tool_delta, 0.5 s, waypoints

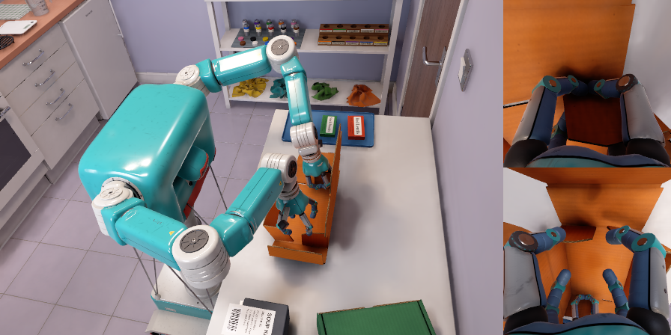R 39 868 636, 21 98 -6, -48 16 86, 65, tips 0 -40 123, 37 0 122, 0 38 122, -40 0 123. L 129 965 853, 27 96 -8, 86 -20 48, 3, tips 0 10 117, 8 0 115, 0 -7 115, -7 0 117. Base. Camera 973, -8 71 70, 99 11 0

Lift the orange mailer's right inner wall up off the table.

R497498522502498499499t500501501i502500501m500500501r501500501 L505497514501501500497t500492495i486500493m500513493r514500490 B500500500
